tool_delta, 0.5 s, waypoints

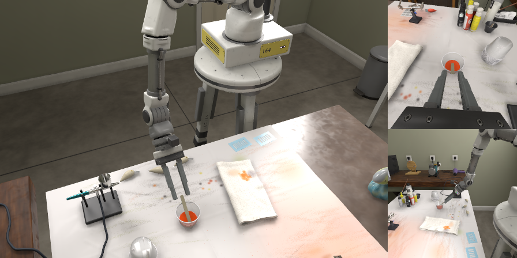R -41 775 585, 30 70 -65, -91 0 -41, 28. Camera 844, 0 67 75, 100 0 0

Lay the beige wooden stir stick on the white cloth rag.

R501501509500500500472
